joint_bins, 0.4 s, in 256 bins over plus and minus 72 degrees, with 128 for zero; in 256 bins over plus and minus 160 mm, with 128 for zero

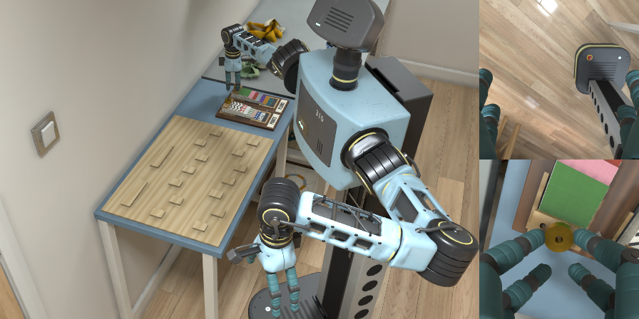R joints -30 45 69 52 43 -87 -145, 61 -746 63, 0 0 -100, 30 95 0, 22, tips 19 -19 131, 19 20 132, -19 16 131, -19 -15 131. L joints 151 79 -130 113 107 -105 122, 384 369 397, 0 0 -100, 0 -100 0, 112, tips 19 66 131, 19 -66 131, -19 -66 131, -19 66 131. Torso joints 788. Base. Camera 676 936 1288, -27 -69 -67, -94 35 2

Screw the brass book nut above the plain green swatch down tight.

130 129 129 126 125 128 143 9 128 138 124 128 113 121 128 113 121 128 143 121 128 128 128 128 128 128 128 255 128 128 128 128 128 128 128 128 128 128 128 128 128 128 128 128
